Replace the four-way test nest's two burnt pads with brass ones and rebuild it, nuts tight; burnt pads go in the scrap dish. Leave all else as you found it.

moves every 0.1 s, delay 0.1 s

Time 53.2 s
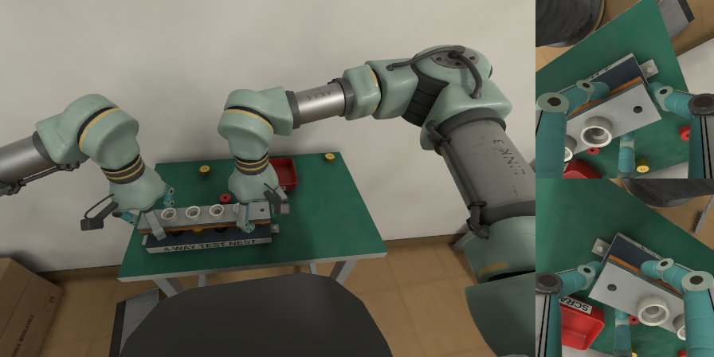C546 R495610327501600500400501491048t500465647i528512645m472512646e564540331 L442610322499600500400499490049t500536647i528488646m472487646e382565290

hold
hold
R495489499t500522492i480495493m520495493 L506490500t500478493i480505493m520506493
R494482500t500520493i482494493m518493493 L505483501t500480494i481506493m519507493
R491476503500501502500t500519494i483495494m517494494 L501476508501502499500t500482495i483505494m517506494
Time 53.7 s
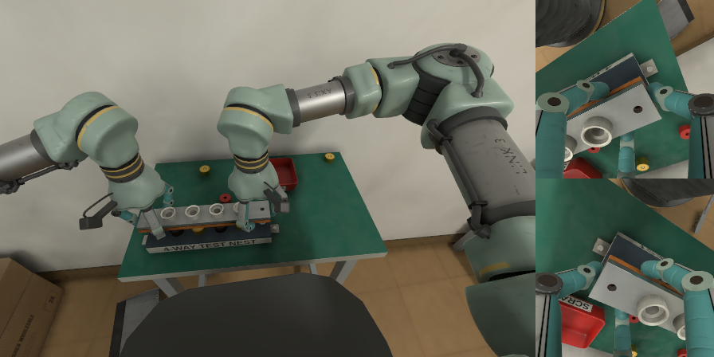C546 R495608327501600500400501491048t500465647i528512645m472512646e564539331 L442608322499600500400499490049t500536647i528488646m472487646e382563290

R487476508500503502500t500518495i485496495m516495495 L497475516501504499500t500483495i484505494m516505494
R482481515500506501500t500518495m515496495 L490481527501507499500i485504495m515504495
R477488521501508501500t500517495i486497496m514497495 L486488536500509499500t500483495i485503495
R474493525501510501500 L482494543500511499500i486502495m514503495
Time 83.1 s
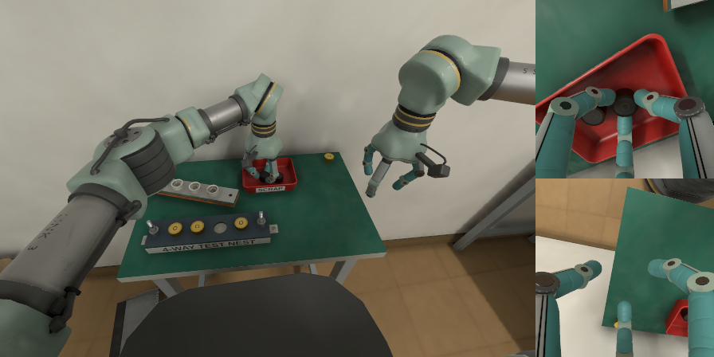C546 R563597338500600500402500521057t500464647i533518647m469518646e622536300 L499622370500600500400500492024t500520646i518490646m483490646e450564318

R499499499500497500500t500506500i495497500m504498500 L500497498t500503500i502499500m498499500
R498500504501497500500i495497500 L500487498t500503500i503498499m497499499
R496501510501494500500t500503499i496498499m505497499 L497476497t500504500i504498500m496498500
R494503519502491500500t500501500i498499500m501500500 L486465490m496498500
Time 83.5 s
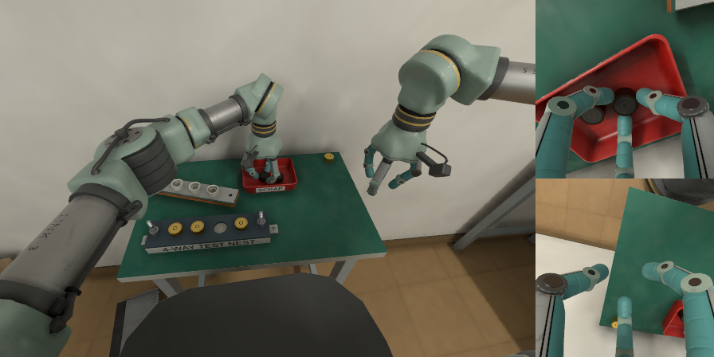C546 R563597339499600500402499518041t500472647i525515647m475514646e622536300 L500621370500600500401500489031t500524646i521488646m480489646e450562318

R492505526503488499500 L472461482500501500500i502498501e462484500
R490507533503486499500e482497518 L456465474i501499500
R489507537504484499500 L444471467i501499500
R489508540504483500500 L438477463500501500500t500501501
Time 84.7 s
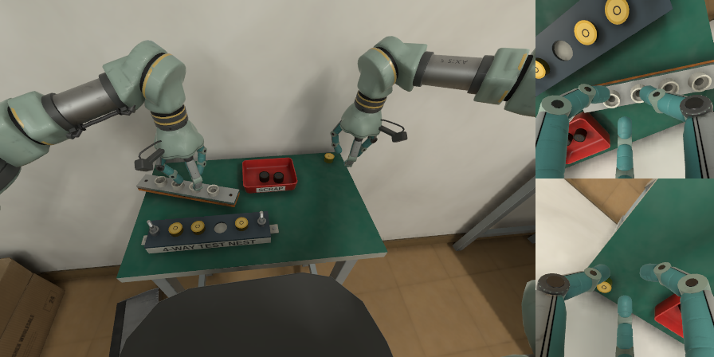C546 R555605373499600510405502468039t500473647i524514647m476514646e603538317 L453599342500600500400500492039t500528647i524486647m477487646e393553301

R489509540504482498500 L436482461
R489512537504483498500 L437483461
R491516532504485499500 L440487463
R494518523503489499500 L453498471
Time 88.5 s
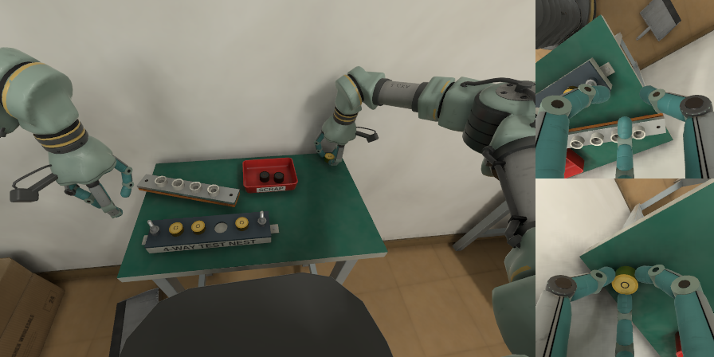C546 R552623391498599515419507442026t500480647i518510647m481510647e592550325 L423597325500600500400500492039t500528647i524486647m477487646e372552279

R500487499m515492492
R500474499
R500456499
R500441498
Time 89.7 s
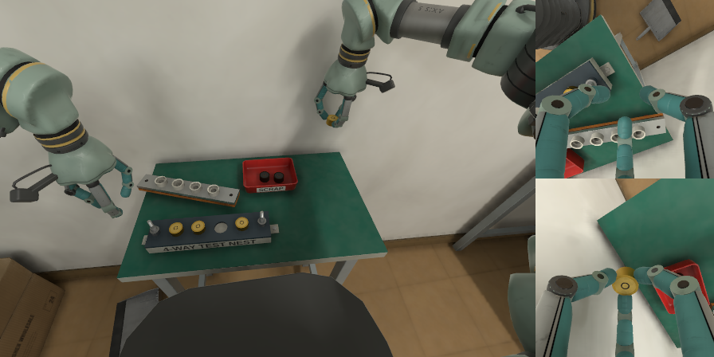C546 R542583383499599515419508441024t500481646i518510647m482511646e589525321 L423597325500600500400500492039t500528647i524486647m477487646e372552279

R443497449t500512495i485491492m514492493
R443498448
R443499448
R443499448500499501500
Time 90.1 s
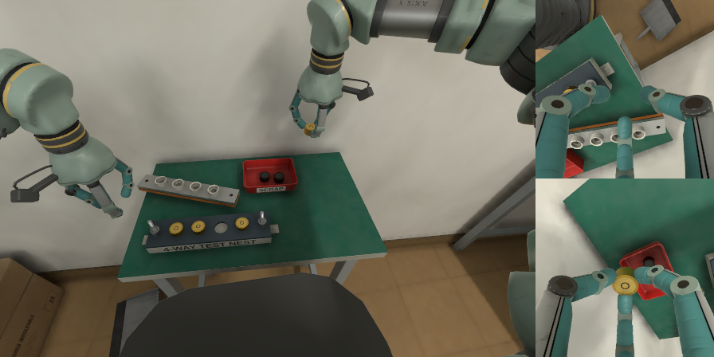C546 R526583370499599515419508441024t500481646i518510647m482511646e586523321 L423597325500600500400500492039t500528647i524486647m477487646e372552279

R443499448t500513494i483491491m515491492
R443499448t500512495i484491492m514492493
R443499448
R443499448i485491492
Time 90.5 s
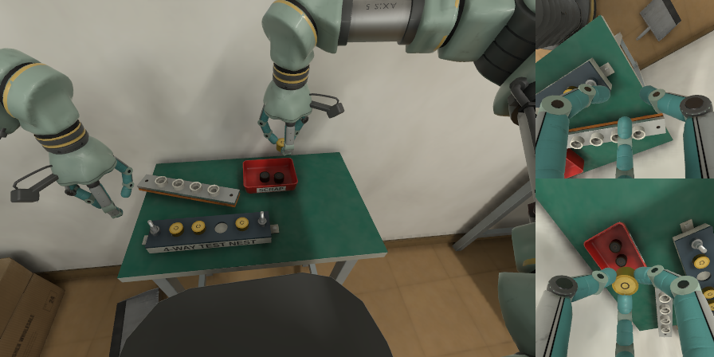C546 R509583354498599515420508441024t500481646i518510647m482510646e577521324 L423597325500600500400500492039t500528647i524486647m477487646e372552279

R443499448
R443500448
R445507450
R449518453500499500500
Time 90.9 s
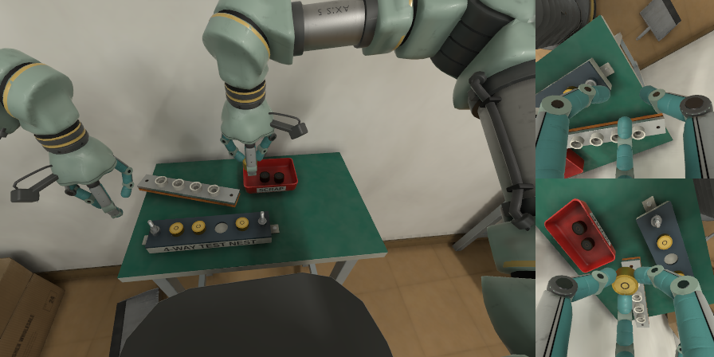C546 R491583339498599515420508441024t500481646i518510647m482510646e562519325 L423597325500600500400500492039t500528647i524486647m477487646e372552279

R459536462
R471552472
R484563484
R493567492
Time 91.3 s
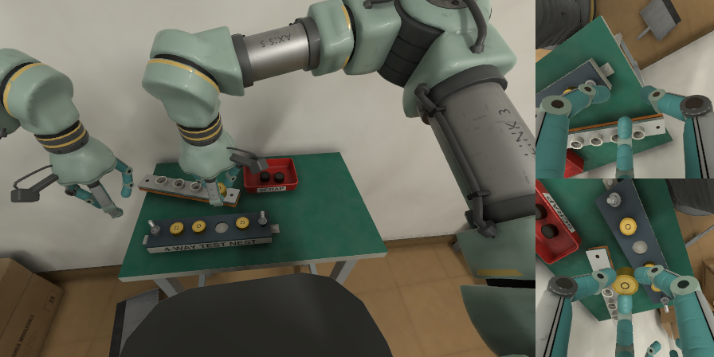C546 R477591327499599516420509440024t500481646i518510647m482510646e547523327 L423597325500600500400500492039t500528647i524486647m477487646e373552279

R499559496e490539509
R501547498t500513494i484491491m515491492
R501529498t500515493i481489489m517490490
Rt500513494i484491491m515491492
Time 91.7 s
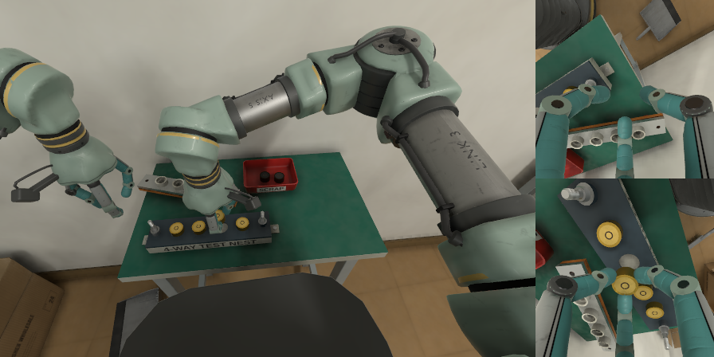C546 R475612325499599515420508440024t500481646i518510647m482510646e542537330 L423597325500600500400500492039t500528647i524486647m477487646e373552279

R501505499t500512495i485491492m514492493
hold
hold
hold
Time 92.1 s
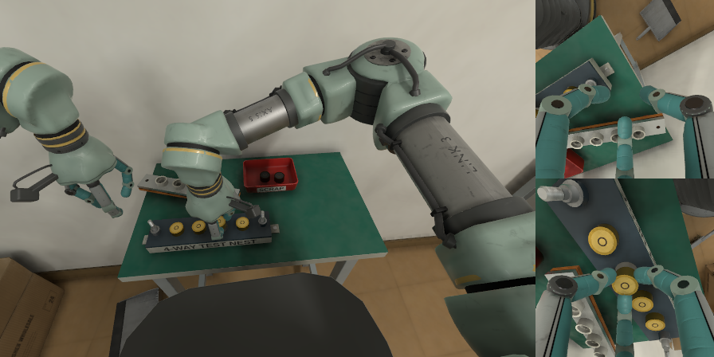C546 R475614325498599515420508440024t500481646i518510647m482510646e542538331 L423597325500600500400500492039t500528647i524486647m477487646e373552279

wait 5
R502502500
R503505500
R503508500
R502508499
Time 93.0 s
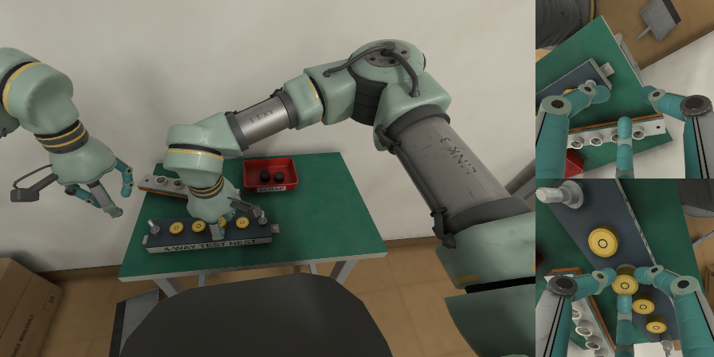C546 R475616325498599515420508440024t500481646i518510647m482510646e542539331 L423597325500600500400500492039t500528647i524486647m477487646e373552279

hold
Rt500513494i484490491m515491492
Rt500515493i482489490m517490491
Rt500516492i480488489m520489489
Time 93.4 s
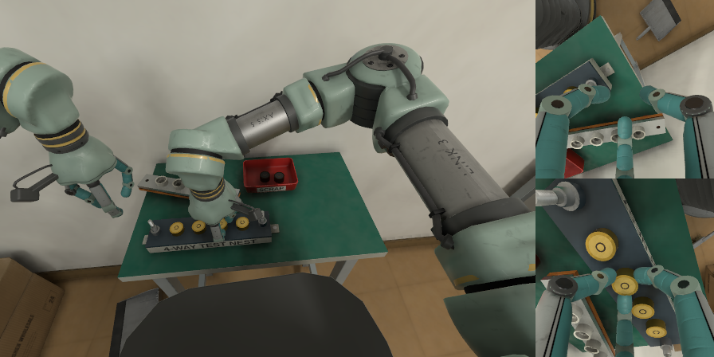C546 R475617325498599515420508440024t500481646i517510646m482510646e542540331 L423597325500600500400500492039t500528647i524486647m477487646e372552280

Rt500517491i479488488m521489488
hold
Rt500517492
R501501501
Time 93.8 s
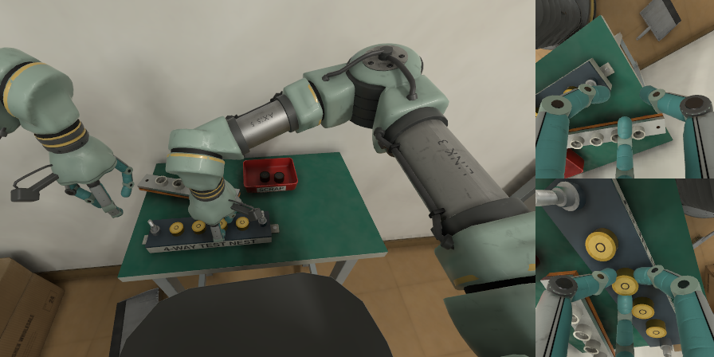C546 R475617325498599515420508440024t500481646i517510646m482511646e542540331 L423597325500600500400500492039t500528647i524486647m477487646e372552280

hold
R500501501
hold
R499501500
hold
R500501499
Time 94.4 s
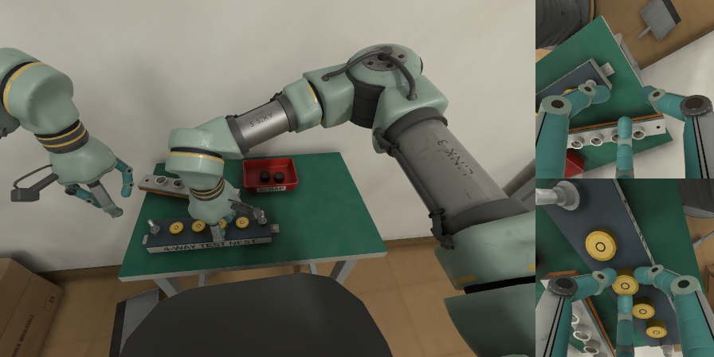C546 R475617325498599515420508440024t500481646i518510646m482511646e542540331 L423597325500600500400500492039t500528647i524486647m477487646e372552280

R501501498
hold
R502501498
R503501499
hold
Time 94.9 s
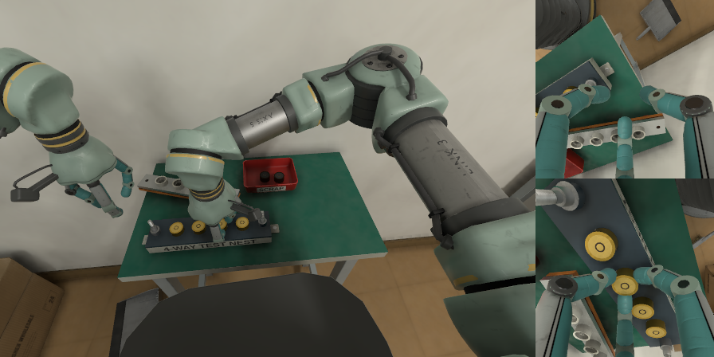C546 R475617325498599515420508440024t500481646i517510646m482510646e542540331 L423597325500600500400500492039t500528647i524486647m477487646e372552279

R503501500
R502501501
hold
R501501502
hold
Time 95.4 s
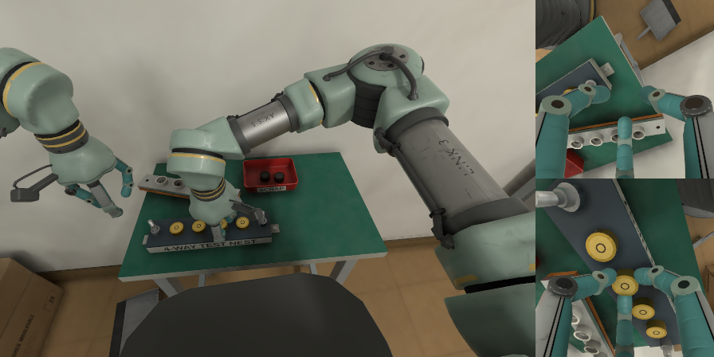C546 R475617325498599515420508440024t500481646i517510646m482510646e543540331 L423597325500600500400500492039t500528647i524486647m477487646e373552280

R500501501
hold
R500501499
R501501499
hold
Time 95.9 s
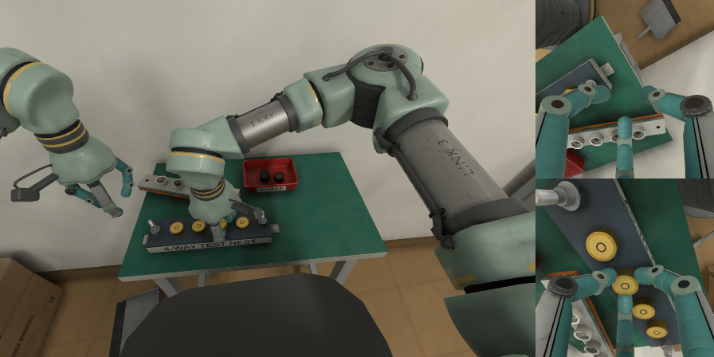C546 R475617325498599515420508440024t500481646i517510646m482511646e542540331 L423597326500600500400500492039t500528647i524486647m477487646e373552280

hold
R501501501
hold
R500501501
R499501501
R499501500
R499501499
R500501498
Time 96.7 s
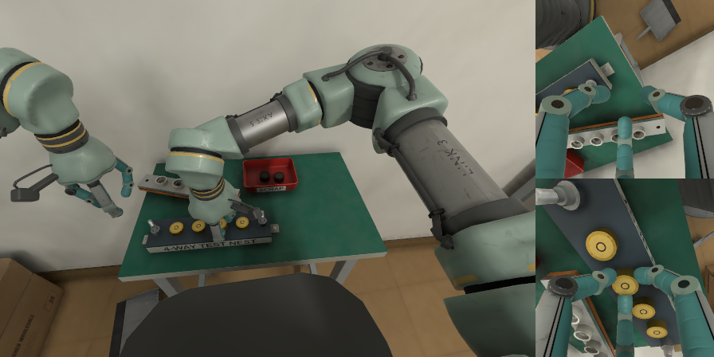C546 R475617325499599515420508440024t500481646i518510646m482511646e542540331 L423597326500600500400500492039t500528647i524486647m477487646e372552280

R500501497i479489489m520487488
R501501497
R502501497
R503501498
R503501499
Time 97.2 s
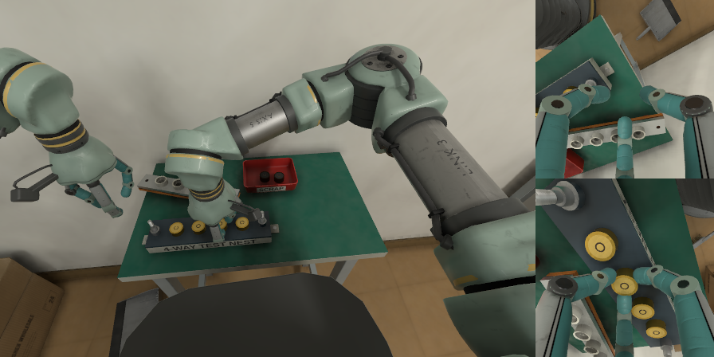C546 R475617325498599515420508440023t500481646i517509646m482510646e542540331 L423597325500600500400500492039t500528647i524486647m477487646e372552279

R503501500i481490490m521489488
R503501501
R502501502
hold
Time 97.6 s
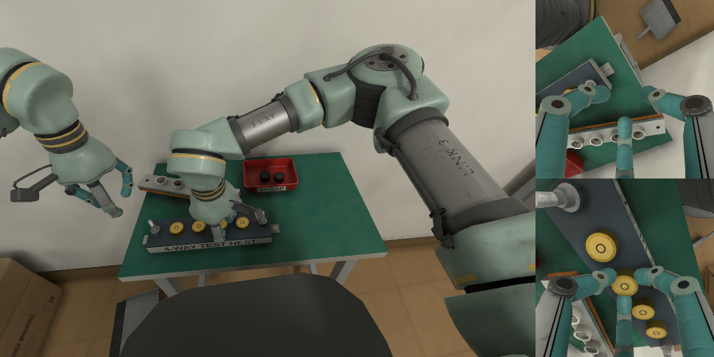C546 R475617325498599515420508440024t500481646i517510646m481510646e543540331 L423597325500600500400500492039t500528647i524486647m477487646e373552279

R500501502i481488490
hold
R500501501
R500501499
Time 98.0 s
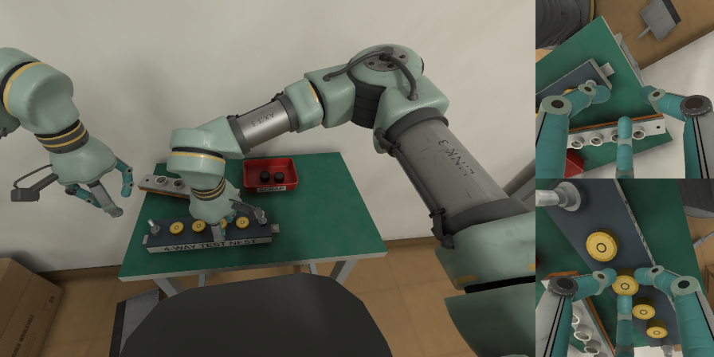C546 R475617325498599515420508440024t500481646i517510646m482510646e542540332 L423597325500600500400500492039t500528647i524486647m477487646e373552280

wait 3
R501501501
R500501502
R499501502
R499501501
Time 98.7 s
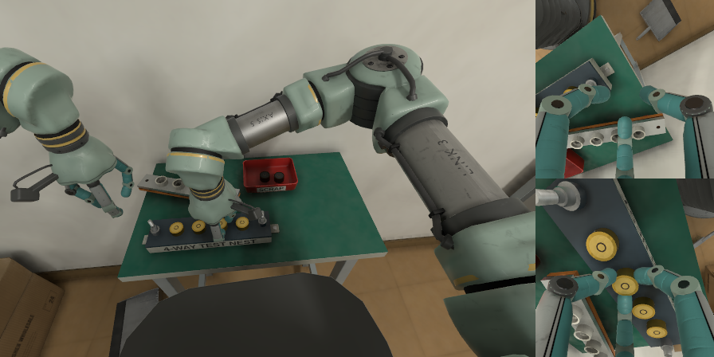C546 R475617325499599515420508440024t500481646i517510646m482511646e542540331 L423597325500600500400500492039t500528647i524486647m477487646e372552280

R498501500
R498501498
R499501497
R500501497
R501501497
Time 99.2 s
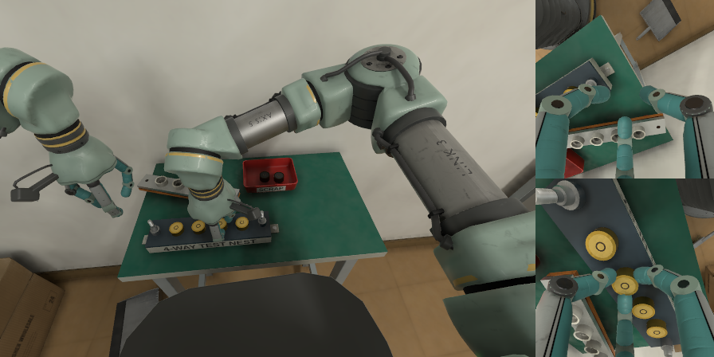C546 R475617325499599515420508440024t500481646i518509646m482510646e541540331 L423597326500600500400500492039t500528647i524486647m477487646e372552280

R502501497
R503501498
R504501499
R504501500
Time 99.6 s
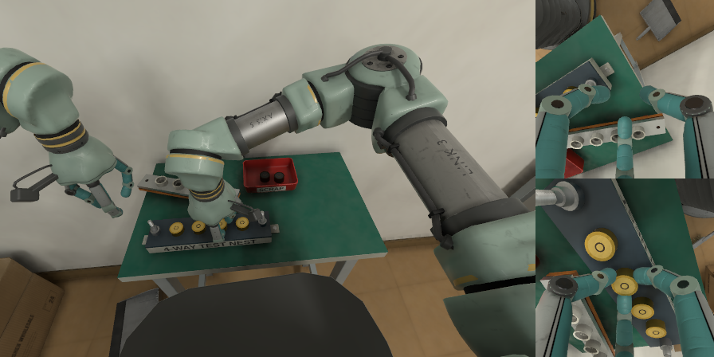C546 R475617325498599515420508440023t500481646i517510646m482510646e542540331 L423597325500600500400500492039t500528647i524486647m477487646e372552279

R504501501
R503501502
R501501503
R500501503t500517491i482487490m522489487
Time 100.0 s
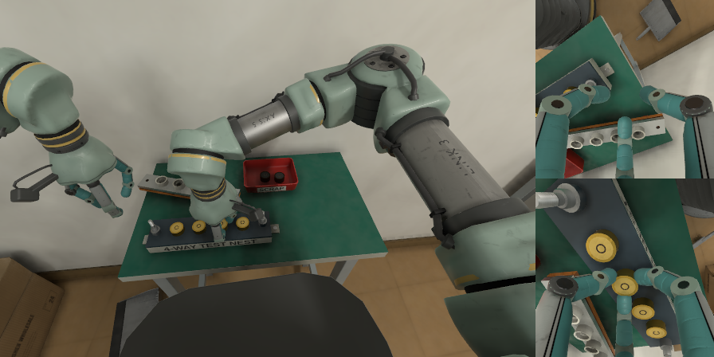C546 R476617325498599515420508440024t500481646i517511646m481510646e543540331 L423597325500600500400500492039t500528647i524486647m477487646e373552280

R499501503
R500501501
R500501499
hold
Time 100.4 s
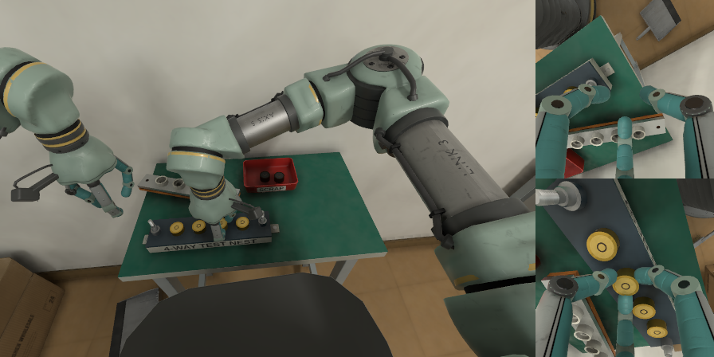C546 R475617325498599515420508440024t500482646i518510646m482511646e542540332 L423597326500600500400500492039t500528647i524486647m477487646e373552280

hold
R501501499
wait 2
R501500499500498500500t500509496i490494496m511494495
R501499499500497500500t500501500i500500501m501500500
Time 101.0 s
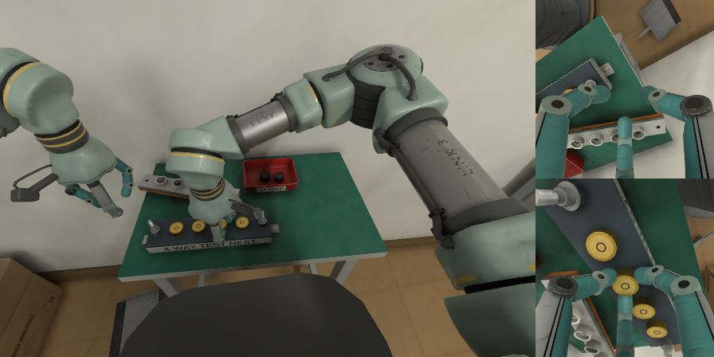C546 R475617325498599515420508440024t500482646i518510646m482511646e542540331 L423597325500600500400500492039t500528647i524486647m477487646e372552280

Rt500499500i501501500m499501500
R501498499t500498500i503501500m498501500
R501496499t500497500i503502500m498502500
R501493499t500497499i503502500
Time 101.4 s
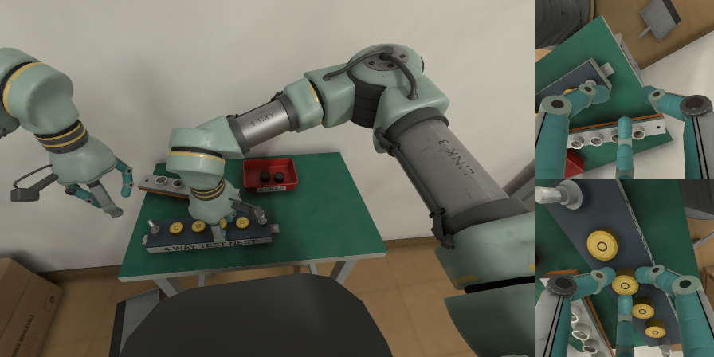C546 R475617325498599515422508438028t500479647i519511646m480512646e542540331 L423597325500600500400500492039t500528647i524486647m477487646e372552279

R501489499
R501486499500501500500t500497500m500499500
R501485499500502500500i501500500m499500500
R501486500500503500500
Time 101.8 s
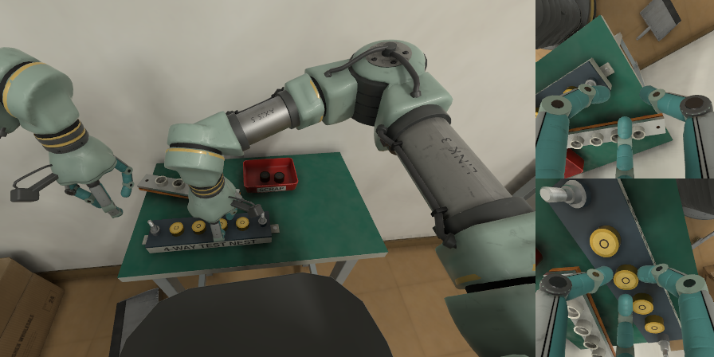C546 R475614325498599515422508438034t500475646i522513646m479513646e543538331 L423597325500600500400500492039t500528647i524486647m477487646e373552279

R501489500i501500500m499500500
hold
hold
hold
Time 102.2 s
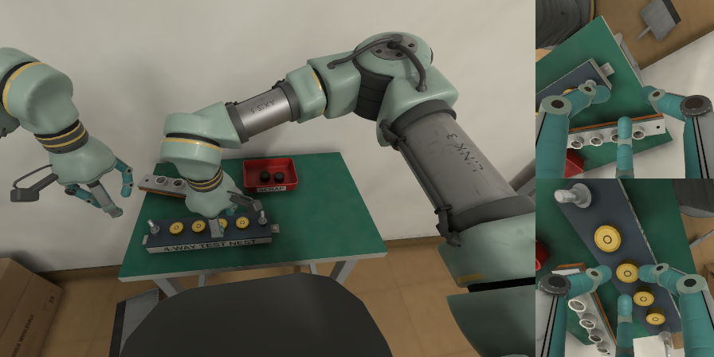C546 R475611325499599515420508440035t500475646i522513646m478513646e543536330 L423597325500600500400500492039t500528647i524486647m477487646e373552279

hold
R501498502500503501500t500495500i504502500m496502500 L501500504501502500500t500504499i503498500m496497500
R501498506499507501500t500487500i511507500m489506500 L500501509501503500500t500512499i511494500m489493500
R502497512498514502500t500485500i512507500m487507500 L500504517500505500500t500513500i511494500m488493501
R502496517496518502500 L500505524500506500500
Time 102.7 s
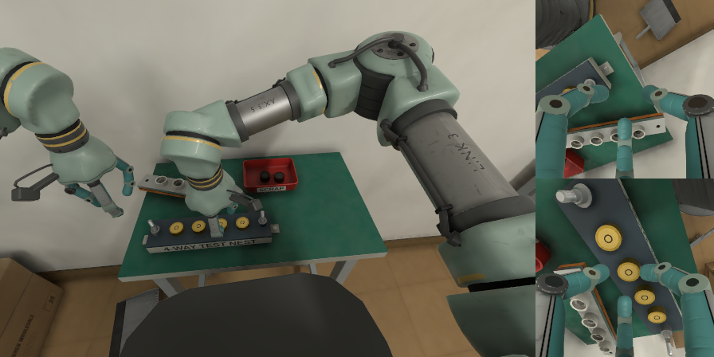C546 R475611326498599515419507442044t500469647i526515646m474515646e543536331 L423597326500600500400500493047t500532646i527484647m473484646e373552280

R502495521496522503500i505503500m495503500 L500507531500507500500m496498500
R501494523496523503500t500499500 L499508536500508500500t500501500
R501494524496524502500 L499509539500509500500
R502494524496525502500 L499510541500510500500
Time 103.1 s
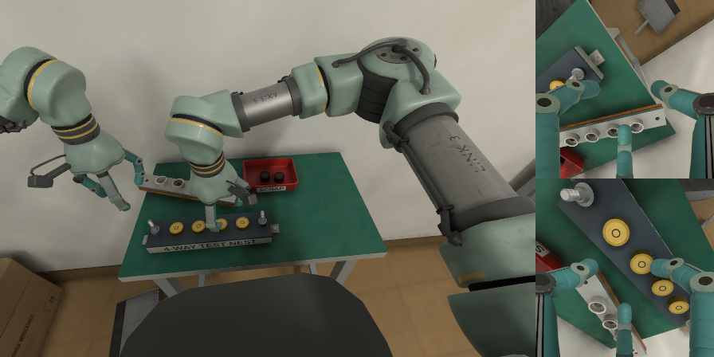C546 R475610332499599510407503463065t500459647i535520646m465520647e545538331 L423600336500600500400500501065t500541647i535480647m465480647e377552286

R502494523495525502500 L499510542501511500500
R502494523496525502500 L499511542501511500500
R502494523496525501500 L499511541501510501500
R502494523496525500500 L499512539501509501500
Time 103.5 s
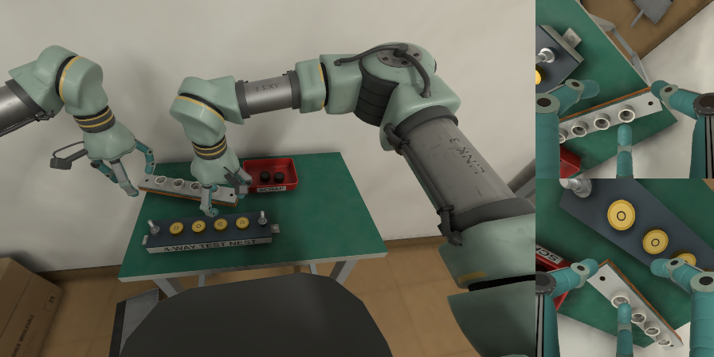C546 R476608339499600506401500485065t500459647i535520646m465520647e546540331 L422603348501600499401501511065t500541647i535480647m465480647e382552291

R501495523496524500500 L499514533501508501500
R501498522496523500500 L499517524501506500500
R501507517497518500500 L500518515501504500500
R501515511498512500500 L501516507
